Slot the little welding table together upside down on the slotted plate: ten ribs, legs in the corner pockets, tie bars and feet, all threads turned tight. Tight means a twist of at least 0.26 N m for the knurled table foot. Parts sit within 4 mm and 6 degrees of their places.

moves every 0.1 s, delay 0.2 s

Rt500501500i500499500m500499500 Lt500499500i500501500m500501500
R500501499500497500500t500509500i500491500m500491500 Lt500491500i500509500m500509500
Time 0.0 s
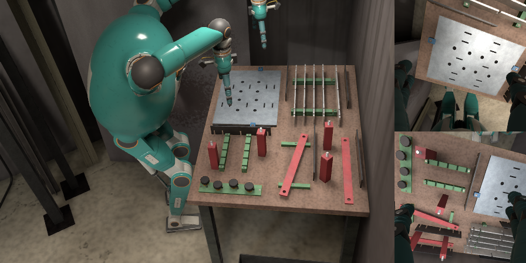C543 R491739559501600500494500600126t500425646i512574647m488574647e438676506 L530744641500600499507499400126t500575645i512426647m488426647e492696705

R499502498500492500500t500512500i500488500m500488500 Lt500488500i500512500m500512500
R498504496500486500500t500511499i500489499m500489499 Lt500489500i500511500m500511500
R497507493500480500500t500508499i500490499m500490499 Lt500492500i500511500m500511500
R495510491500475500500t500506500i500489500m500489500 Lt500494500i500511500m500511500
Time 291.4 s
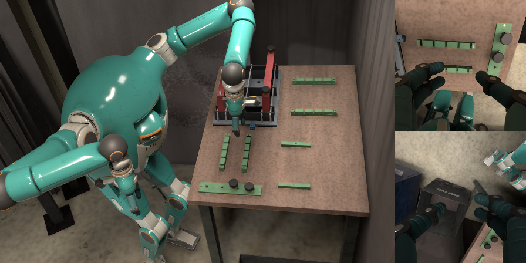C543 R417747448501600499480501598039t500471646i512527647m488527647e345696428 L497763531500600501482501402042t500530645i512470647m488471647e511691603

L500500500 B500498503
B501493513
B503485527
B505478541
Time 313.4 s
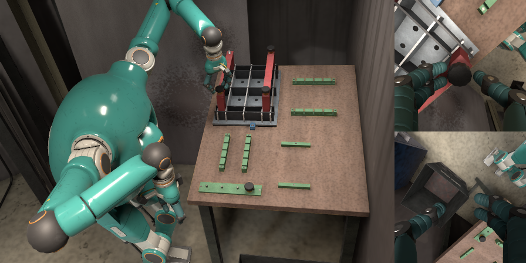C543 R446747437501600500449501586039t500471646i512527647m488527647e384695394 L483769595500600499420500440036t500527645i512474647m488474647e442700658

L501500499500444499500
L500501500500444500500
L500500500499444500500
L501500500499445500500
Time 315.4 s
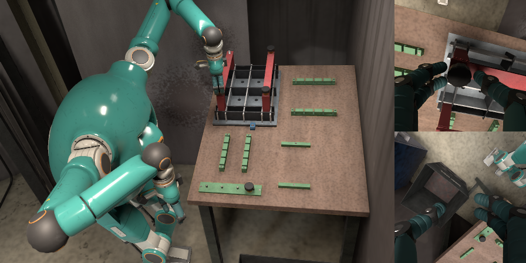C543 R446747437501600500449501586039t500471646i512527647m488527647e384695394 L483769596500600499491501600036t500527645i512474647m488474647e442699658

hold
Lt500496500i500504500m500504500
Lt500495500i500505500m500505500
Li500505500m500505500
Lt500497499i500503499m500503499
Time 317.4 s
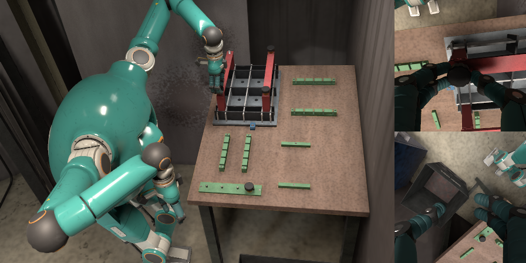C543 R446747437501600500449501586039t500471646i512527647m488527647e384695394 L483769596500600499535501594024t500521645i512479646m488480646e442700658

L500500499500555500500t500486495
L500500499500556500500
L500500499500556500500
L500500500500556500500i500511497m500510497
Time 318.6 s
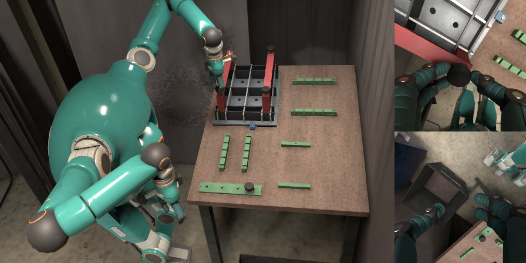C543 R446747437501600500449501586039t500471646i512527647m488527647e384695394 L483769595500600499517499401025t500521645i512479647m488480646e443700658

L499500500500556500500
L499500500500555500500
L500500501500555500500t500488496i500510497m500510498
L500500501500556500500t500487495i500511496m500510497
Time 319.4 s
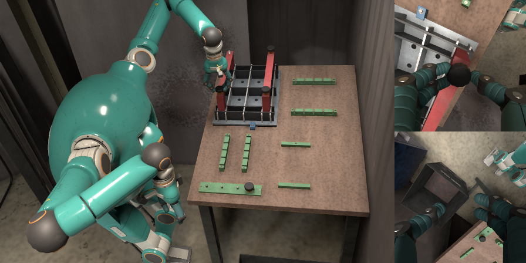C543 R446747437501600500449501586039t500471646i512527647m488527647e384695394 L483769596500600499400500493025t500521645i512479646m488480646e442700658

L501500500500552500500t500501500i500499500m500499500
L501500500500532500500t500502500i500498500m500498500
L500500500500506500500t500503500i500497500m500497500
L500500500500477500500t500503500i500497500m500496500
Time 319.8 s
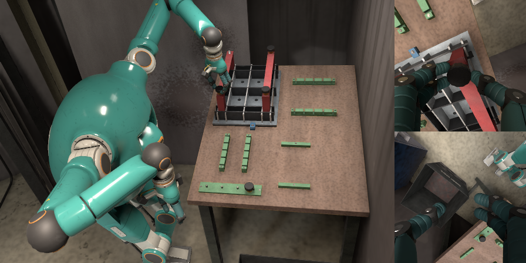C543 R446747437501600500449501586039t500471646i512527647m488527647e384695394 L483769596501600499427501569027t500522645i512478647m488479647e442700658

L500500500500455500500
L499500499500446500500t500502500i500498500
L499500499500445500500m500499500
L500500499499445500500m500499500
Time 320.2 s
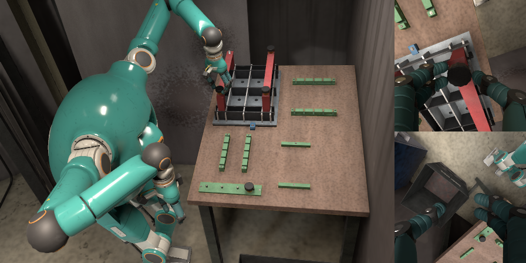C543 R446747437501600500449501586039t500471646i512527647m488527647e384695394 L483769596501600499417501556033t500525645i512475647m488475647e442700658

L500500500499445500500
L500500500500445500500e500497499
L500500499500444500500
L501499498500441500500
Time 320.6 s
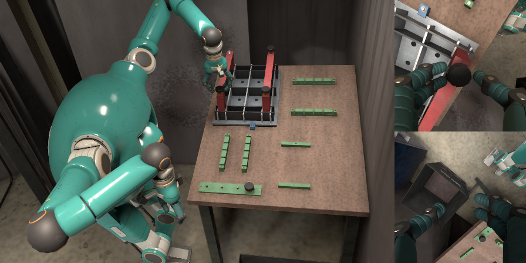C543 R446747437501600500449501586039t500471646i512527647m488527647e384695394 L483769595500600499403500477036t500527645i512474647m488474647e442700658

L500500499500443500500
L500500500500445500500
L500501500500445500500
L501500500500445500500
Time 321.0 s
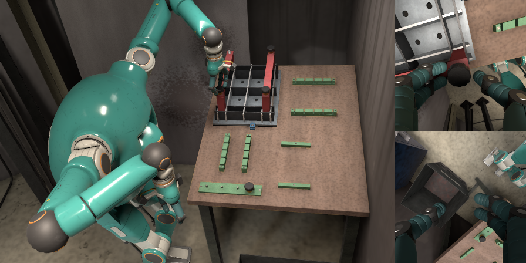C543 R446747437501600500449501586039t500471646i512527647m488527647e384695394 L483769595500600499461499408036t500527645i512474647m488474647e443700658

L501500500500444500500
L501500500500445500500
L501500500500445499500
L501500501500445499500
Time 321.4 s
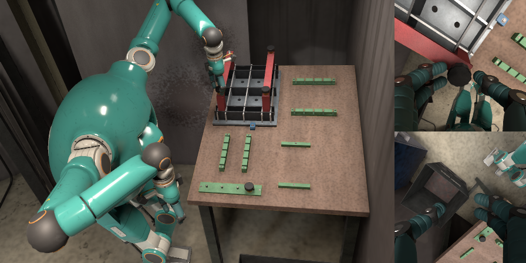C543 R446747437501600500449501586039t500471646i512527647m488527647e384695394 L483769595500600499532499405036t500527645i512474647m488474647e443700658

L500500501499444500500
L500500501499445500500
L500500500500445500500
L501500500500444500500
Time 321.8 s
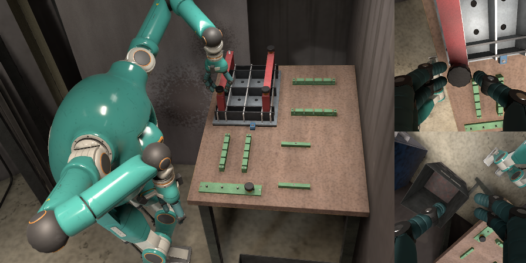C543 R446747437501600500449501586039t500471646i512527647m488527647e384695394 L483769595501600499595499470036t500527645i512474647m488474647e443700658

L500500501500444500500
L500500501500445500500
L499500501499445500500
L500500500499445500500
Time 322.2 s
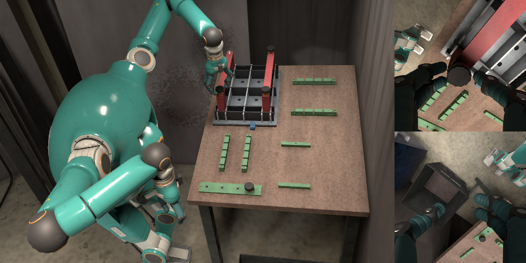C543 R446747437501600500449501586039t500471646i512527647m488527647e384695394 L483769596501600499586500550036t500527645i512474647m488474647e443700658

L500500500500444500500
L499500500500444500500
L499500500500449500500
L500500500500468500500
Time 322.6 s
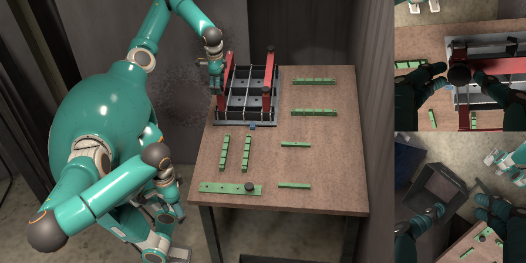C543 R446747437501600500449501586039t500471646i512527647m488527647e384695394 L483769596501600499520501598036t500527645i512474647m488474647e442700658

L500500500500489500500
hold
Lt500496500i500505500m500504500
Lm500505500
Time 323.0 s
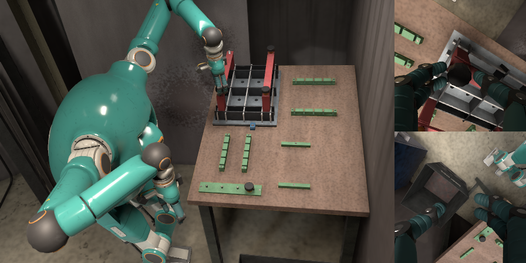C543 R446747437501600500449501586039t500471646i512527647m488527647e384695394 L483769596501600500472501596036t500527645i512474647m488474647e442700658

Lt500496500i500505500m500505500
Lt500496500i500505500m500505500
Lt500501500i500501500m500505500
Lt500488496i500510497m500509497
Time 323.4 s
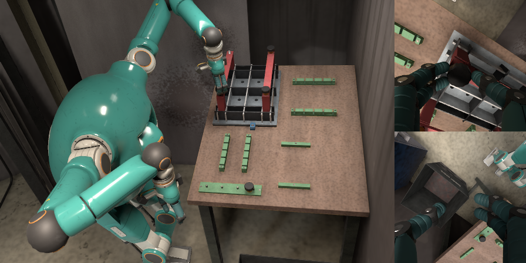C543 R446747437501600500449501586039t500471646i512527647m488527647e384695394 L483769596501600500472501596028t500523645i512478647m488478647e442700658

Lt500475489i500519492m500518492
Lt500466482i500526488m500525488
Lt500468483
Lt500468483i500526489m500525489
hold
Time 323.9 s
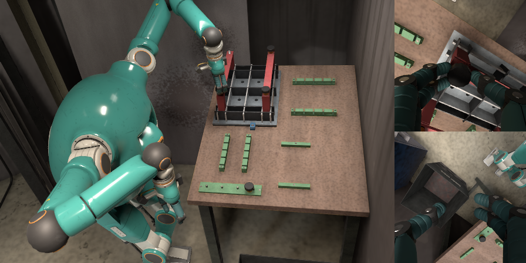C543 R446747437501600500449501586039t500471646i512527647m488527647e384695394 L483769596501600500472501596024t500521645i512480646m488480646e442700658

hold
L500499500500522500500
L501499500500546500500
L501499500500555500500
L501499500500555500500
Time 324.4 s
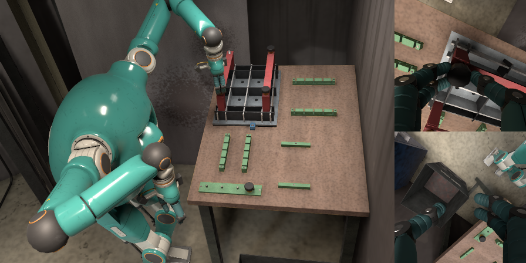C543 R446747437501600500449501586039t500471646i512527647m488527647e384695394 L483769596501600499495501600023t500521644i512480646m488480646e442700658

L500500499501555500500
L500500499501555500500
L500499499500555500500
L500499499500555500500
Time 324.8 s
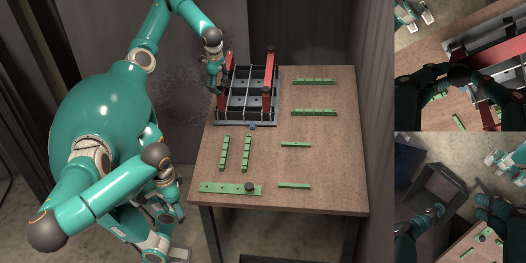C543 R446747437501600500449501586039t500471646i512527647m488527647e384695394 L483769596501600499562500578023t500521644i512480646m488480646e443701658

L500500499500555500500
L500500499501556500500
L500499499501556500500
L499499500500555500500
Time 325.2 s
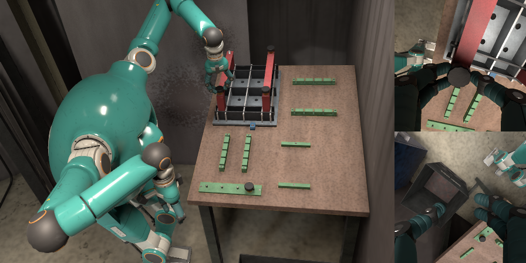C543 R446747437501600500449501586039t500471646i512527647m488527647e384695394 L483769595500600499600500497023t500521644i512480646m488480646e443701658

L499500500500555500500
L499500500500556499500
L499499500500556500500
L499499500500556500500
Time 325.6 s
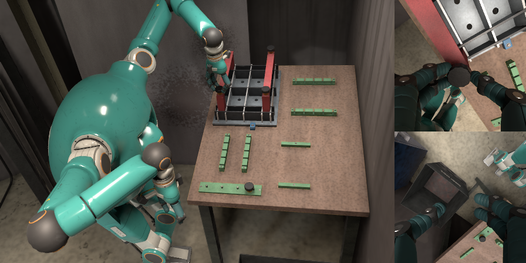C543 R446747437501600500449501586039t500471646i512527647m488527647e384695394 L483770595500600499565499424023t500521644i512480646m488480646e443702658

L500500500500555500500
L499500500500555500500
L499499500500556500500
L499499501500556500500
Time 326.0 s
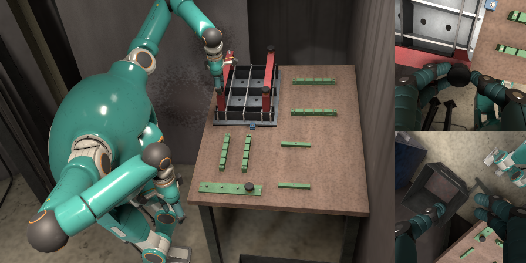C543 R446747437501600500449501586039t500471646i512527647m488527647e384695394 L483770595500600499487499401023t500521644i512480646m488480646e443701658

L500500501500555500500
L500500501500555500500
L500499500500556500500
L500499500500556500500
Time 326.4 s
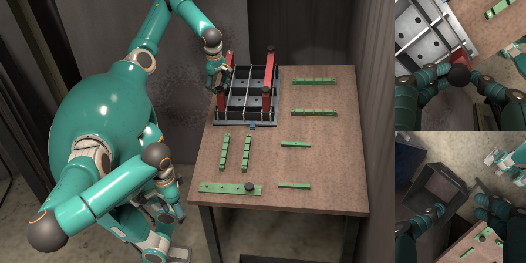C543 R446747437501600500449501586039t500471646i512527647m488527647e384695394 L483770595500600499418500443023t500521644i512480646m488480646e443701658

L500500501500556500500
L500500501500553500500
L500499500500540500500
L500499500500527500500
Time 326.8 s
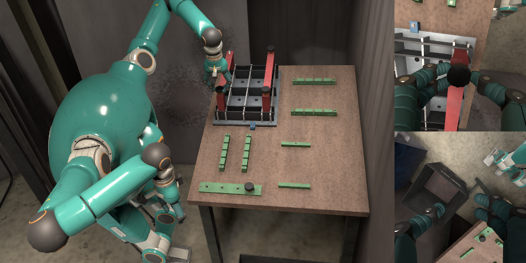C543 R446747437501600500449501586039t500471646i512527647m488527647e384695394 L483770596500600499401501512023t500521644i512480646m488480646e442701658

L500499500500521500500
L500499500500520500500
L500499500500520500500
L500499500500518500500
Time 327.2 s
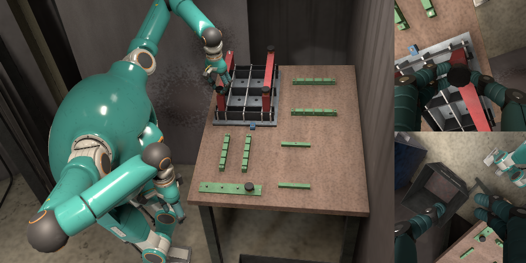C543 R446747437501600500449501586039t500471646i512527647m488527647e384695394 L483770596500600499418501557023t500521644i512480646m488480646e442701658

L500499500500511500500
hold
hold
L500499500501501500500t500476489i500520492m500520492
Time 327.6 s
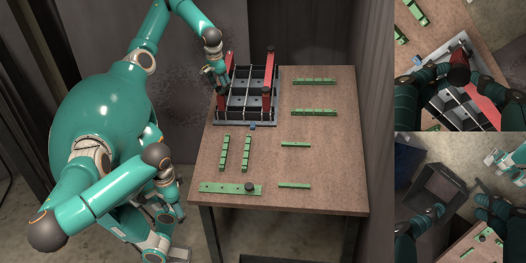C543 R446747437501600500449501586039t500471646i512527647m488527647e384695394 L483770596501600499434501575023t500521644i512480646m488480646e442701658

Lt500491497i500507498m500507498
L500499500500501500500t500501500i500499500m500499500
Lt500502500i500498500m500498500
L500500500t500503500i500497500m500497500
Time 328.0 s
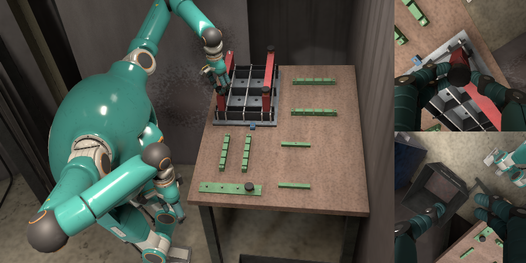C543 R446747437501600500449501586039t500471646i512527647m488527647e384695394 L483770596501600499434501575024t500521644i512480646m488480646e442701658

Lm500497500
Li500498500
Lt500501500i500498500m500497500
L500500500500496500500t500502500i500498500
L500500500500477500500
L499500500500457500500t500502501
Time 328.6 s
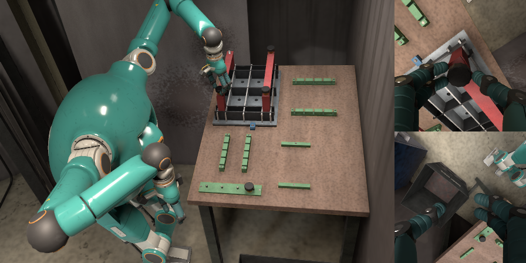C543 R446747437501600500449501586039t500471646i512527647m488527647e384695394 L483770596501600499435501576032t500525645i512476647m488476646e442701658

L499500499500447500500
L499500499499445500500
L500500500499445500500
L500500500500446500500
